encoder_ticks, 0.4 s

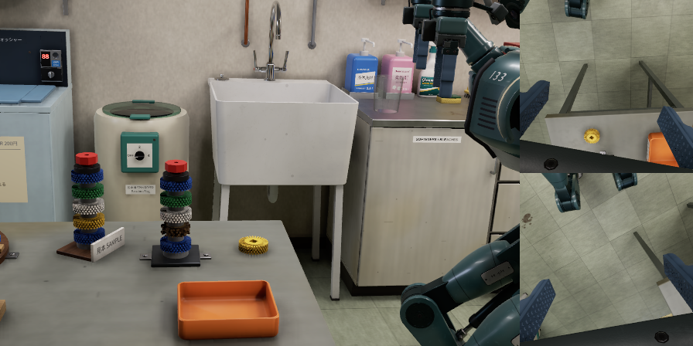R joints 135 10 -85 93 -44 98 -91, 285 32 354, 0 0 -100, 0 100 0, 110. L joints 18 130 16 117 -38 100 -149, 262 321 344, 0 0 -100, 0 100 0, 110. Torso joints 310. Base. Camera 399 1557 520, 14 -95 -28, -99 -16 4
3589,2159,1078,3108,1545,3163,1009,110,2252,3529,2232,3377,1611,3181,351,110,310,0,0,2048

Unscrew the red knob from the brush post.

3588,2156,1077,3104,1545,3163,1008,110,2252,3527,2230,3376,1609,3181,350,110,310,46,39,2089
